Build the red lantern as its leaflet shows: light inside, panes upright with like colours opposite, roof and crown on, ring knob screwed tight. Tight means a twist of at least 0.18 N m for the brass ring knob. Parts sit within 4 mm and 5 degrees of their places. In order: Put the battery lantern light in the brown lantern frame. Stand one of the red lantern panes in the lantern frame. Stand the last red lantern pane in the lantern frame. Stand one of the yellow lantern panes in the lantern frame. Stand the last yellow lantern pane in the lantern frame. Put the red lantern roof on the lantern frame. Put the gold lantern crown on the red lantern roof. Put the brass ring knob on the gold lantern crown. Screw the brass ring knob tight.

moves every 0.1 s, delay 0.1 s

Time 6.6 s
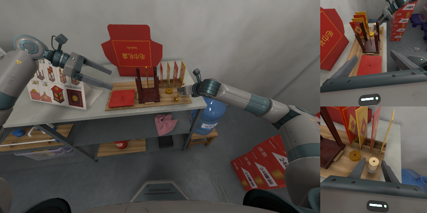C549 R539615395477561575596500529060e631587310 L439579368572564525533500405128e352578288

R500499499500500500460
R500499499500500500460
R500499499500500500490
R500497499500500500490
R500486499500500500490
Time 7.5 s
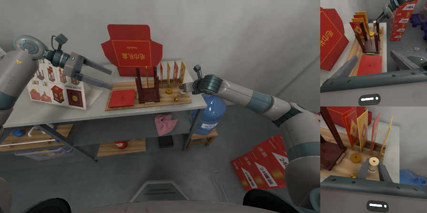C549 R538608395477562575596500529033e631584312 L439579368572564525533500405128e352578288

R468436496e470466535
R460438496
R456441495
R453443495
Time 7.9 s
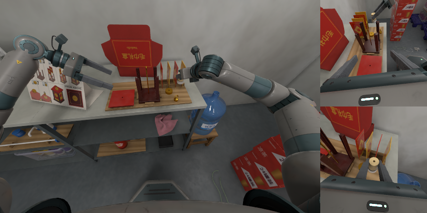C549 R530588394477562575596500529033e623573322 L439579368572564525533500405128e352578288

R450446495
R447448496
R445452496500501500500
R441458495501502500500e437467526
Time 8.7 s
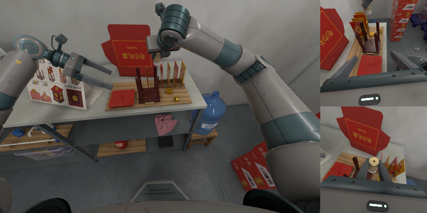C549 R496559392479562576596500527033e585551342 L439579367572564525533500405128e353578288

R474497495501512500500e464460501
R491502497e482476499
R499501499500504501500e492489499
hold
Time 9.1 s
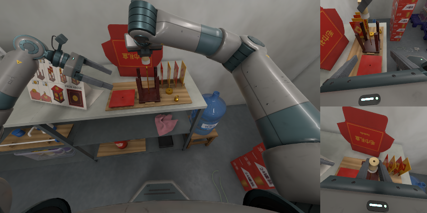C549 R482557390489561578599499514033e571538343 L439579367572564525533500405128e353579288

R501499499
hold
hold
R501505498
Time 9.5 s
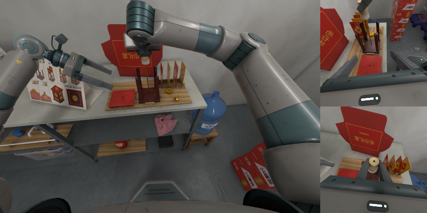C549 R481557390490561578599500512033e570536343 L439579367572564525533500405128e353578288

R502510498
R502514499
R502513499
R501513499
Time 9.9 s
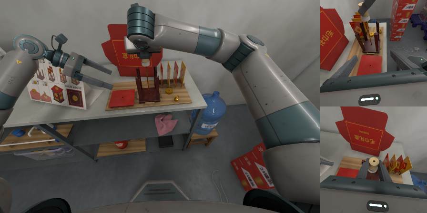C549 R482560390490561578599500512033e570538343 L439579367572564525533500405128e353578288

R501515498
R501522499
R502529499
R501539499
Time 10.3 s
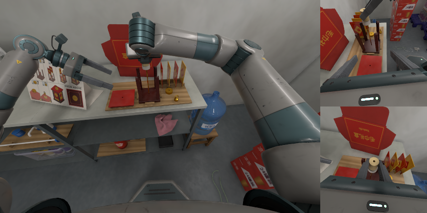C549 R482565390490561578599500512033e571542343 L439579367572564525533500405128e353578288

R501549499
R501555499
R501558499
R501559498499500500500
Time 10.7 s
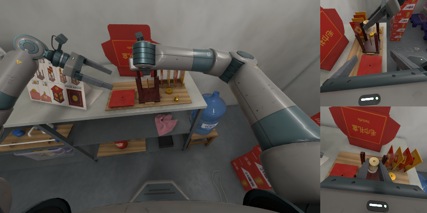C549 R482580390490561579599500512033e572551344 L439579367572564525533500405128e353578288

R501559498e500536497
R501556498e501532497
R501550498500500500500
R501539498
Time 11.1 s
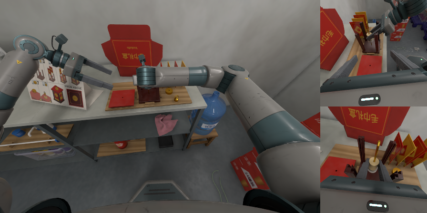C549 R482597390490562578599500512033e573564343 L439579367572564525533500405128e353578288

R501527499
R501514499
hold
hold
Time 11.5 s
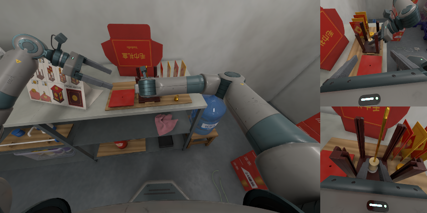C549 R482610390490562578599500512033e573570342 L439578367572564525533500405128e353578288

hold
hold
R501500499500500500510
hold
R501499499
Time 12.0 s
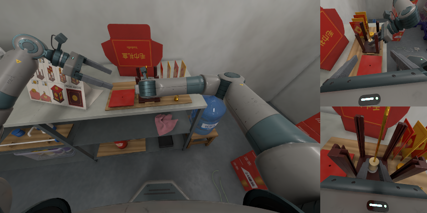C549 R482610390490562578599500512033e573570342 L439578367572564525533500405128e353578288

hold
R501496499
R501486497
R501473495
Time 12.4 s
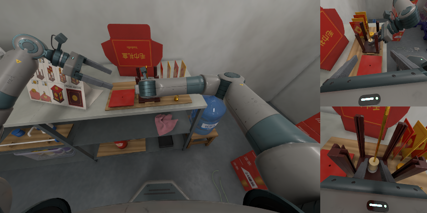C549 R482610390490562578599500512043e573570342 L439578367572564525533500405128e353578288

R502459493
R502450491e499465504
R502444490e499449504
R502441490e498446503 Le501501500
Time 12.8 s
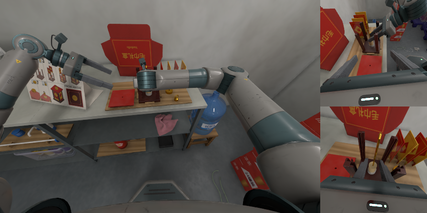C549 R482598388490562578599500512043e573564343 L439578367572564525533500405128e353578288

R502440490e499452501
R503440490e498458499
R506439494499500500500e501459497
R512438501498501500500e507462496
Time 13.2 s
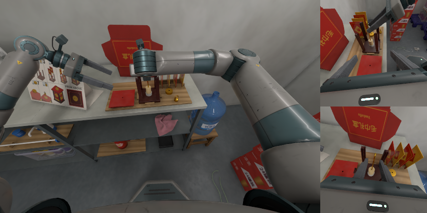C549 R482579385490562578599500512043e573548344 L439579367572564525533500405128e353579288

R524445513497501500500
R537457525496500499500
R549475534496500499500
R556488538496500500500
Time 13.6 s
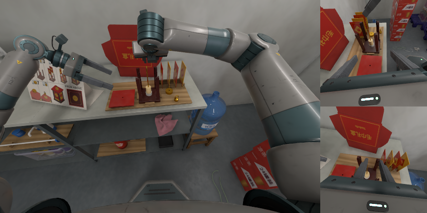C549 R490562390491564576599500512043e578536342 L439579368572564525533500405128e353579288

R558500538496500500500
R559507538496500500489
R557516538
R554523539497500500500
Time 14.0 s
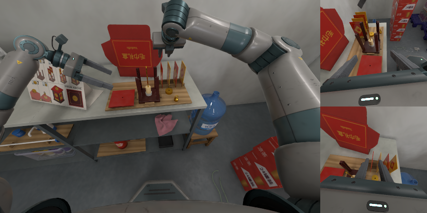C549 R508562403491568572599500512032e593538338 L439579367572564525533500405128e353579288

R550530539497500500500
R544535538497500500500e523520492
R533535531498500499500
R523530523
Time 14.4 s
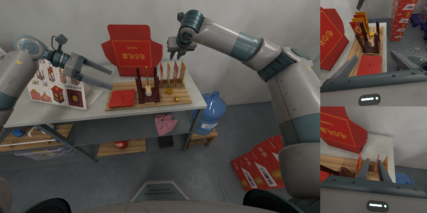C549 R524572416491571570599500512032e604545335 L439579367572564525533500405128e353579288

R512519513499500500500
hold
hold
R501500499
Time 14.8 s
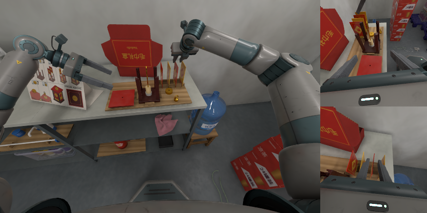C549 R528579420492572569599500512032e607548334 L439579367572564525533500405128e353579288

hold
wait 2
R500506501
R500513503
R500521505
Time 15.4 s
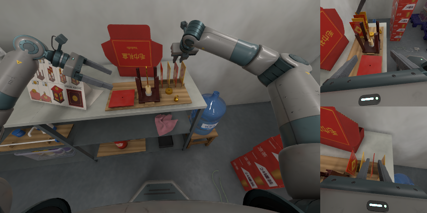C549 R528580421492572569599500512032e607549334 L439579367572564525533500405128e353579288

R500525506
R500523506
R500517506501500500500
R500510503
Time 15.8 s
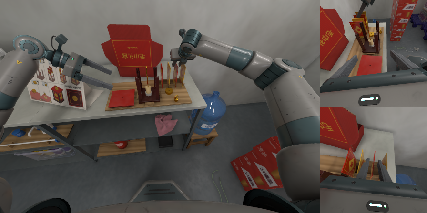C549 R528588423492572569599500512032e606553334 L439579367572564525533500405128e353579288

hold
hold
hold
R501499499500500500468
hold
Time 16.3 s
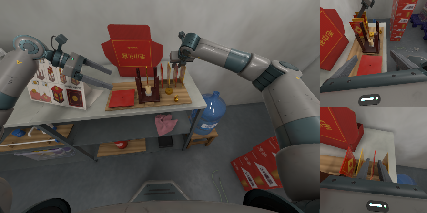C549 R528590424492572569599500512032e606555334 L439579367572564525533500405128e353579288

hold
hold
R501497499
R501486499
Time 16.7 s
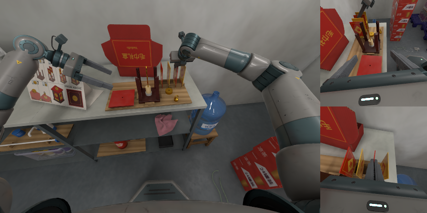C549 R528590424492572569599500512002e606555334 L439579367572564525533500405128e353579288

R501472499500499500500
R500454499500496500500
R500443498500491500500
R499437496500485500500
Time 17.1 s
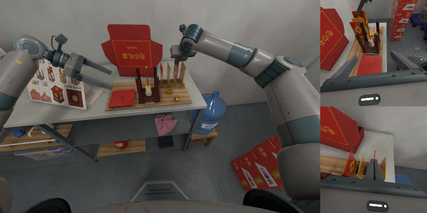C549 R528581424490572569599500514002e605551334 L439579367572564525533500405128e353579288

R499436494500480500500
R499438492500477501500
R498440490500475501500e510475492
R493445488501475501500
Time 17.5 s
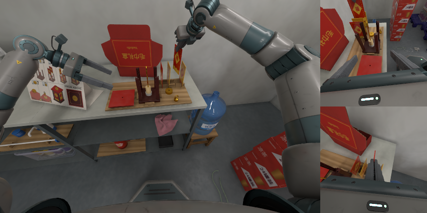C549 R527561422476572565594500535002e608542333 L439579367572564525533500405128e353579288

R488451487501475500500
R481459485501475500500
R474468485500475500500
R467476484500475500500
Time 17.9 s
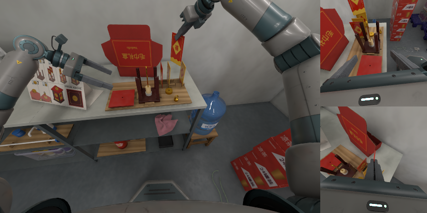C549 R523547419460572557582500557002e609535331 L439579367572564525533500405128e353579288

R461483483500475500500
R458488482500475501500
R454491482500475501500
R453494482500475501500
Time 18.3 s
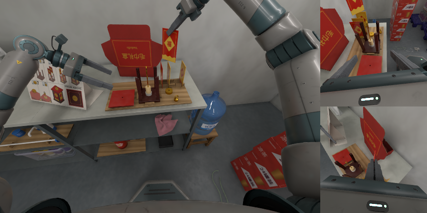C549 R512540414446572543562500578002e602533334 L439579367572564525533500405128e353579288

R452495482500475500500
R453497482501475500500
R455497481501475500500
R458498481501475501500
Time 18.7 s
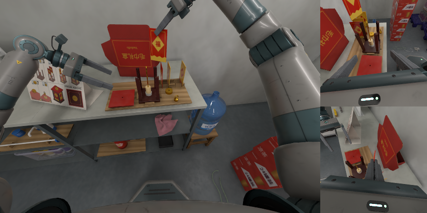C549 R494539408435572524534500594002e590533338 L439579367572564525533500405128e353579288

R462499481500475501500
R468502483500475500500
R474504485500476500500
R483506488500479500500
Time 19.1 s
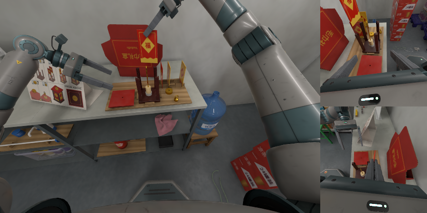C549 R483539403431572507510500600002e577532341 L439579367572564525533500405128e353579288

R491506491500484500500
R497504494500490500500
hold
hold
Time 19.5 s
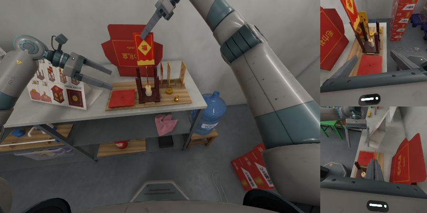C549 R478541400431572492489500599002e567532342 L439579367572564525533500405128e353579288

hold
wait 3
R503499498
hold
hold
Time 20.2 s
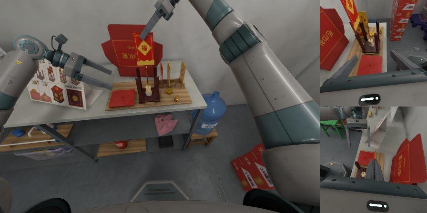C549 R478541400431572492488500599002e566531342 L439579367572564525533500405128e353579288

hold
hold
R501505499
R501510499
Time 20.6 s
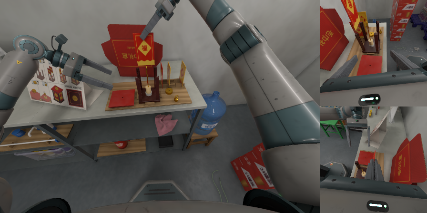C549 R478541400431572492488500599002e566532342 L439579367572564525533500405128e353579288

R501514499
R501514499
R501514498
R501516498
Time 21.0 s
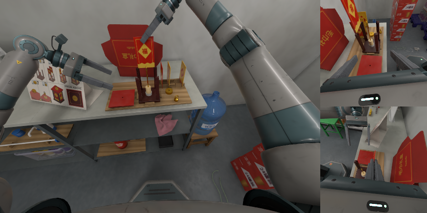C549 R478546400431572492488500599002e568534342 L439579367572564525533500405128e353579288

R501521498
R502529499
R502540499
R502549499
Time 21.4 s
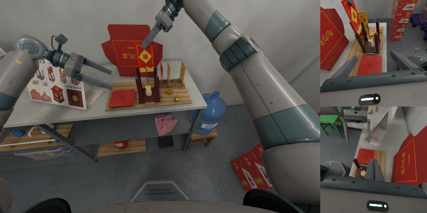C549 R478554400431572492488500599002e570540343 L439579367572564525533500405128e353579288

R501556498
R501558498
R501556498
R501550498
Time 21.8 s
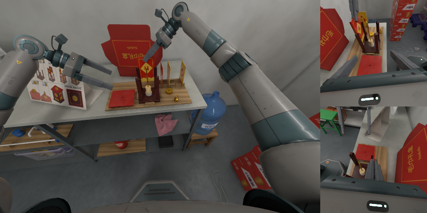C549 R478569400431572492488500599002e574551343 L439579367572564525533500405128e353579288

R502539499
R502527499
R501515499
R501506498
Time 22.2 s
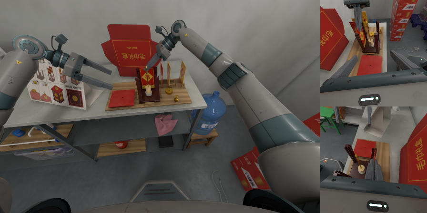C549 R478585400431572492488500599002e576560343 L439579367572564525533500405128e353579288

hold
hold
hold
R501501499500500500530
hold
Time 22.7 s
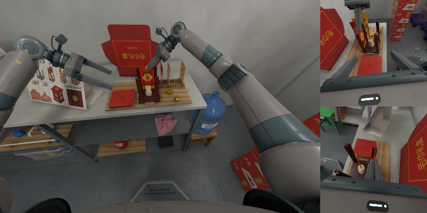C549 R478585400431572492488500599002e577562343 L439579367572564525533500405128e353579288

hold
hold
R502496498
R505486499
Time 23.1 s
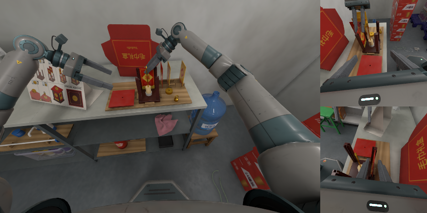C549 R478586400431572492488500599032e577562342 L439579367572564525533500405128e353579288

R510476500500501500500
R512471502500507500500
R513472503500513500500
R513477504500519500500
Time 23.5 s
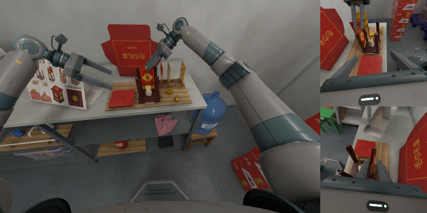C549 R480580400431572493490500599032e578559342 L439579367572564525533500405128e353579288

R512482506500522500500
R513488507500524501500
R513491509500524501500
R513493510500524501500
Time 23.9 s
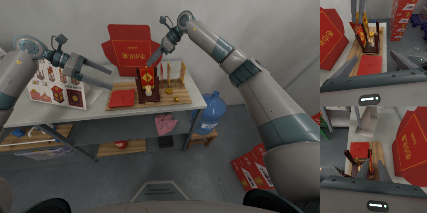C549 R484574403431572509513500599032e587556341 L439579367572564525533500405128e353579288

R513495510500524501500
R513496510500524500500
R513497510500524500500
R513498510501524500500
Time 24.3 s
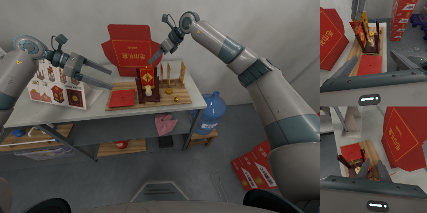C549 R488573406436572528540500592032e594554339 L439579367572564525533500405128e353579288

R513498510501524500500
R513499509501524500500
R514501509500525501500
R515503509500525501500
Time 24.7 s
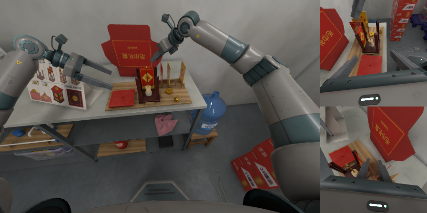C549 R492572410446572544563499578032e597552338 L439579367572564525533500405128e353579288

R516504509500525501500
R517505508500524500500
R517506507500524500500
R517507507501524500500
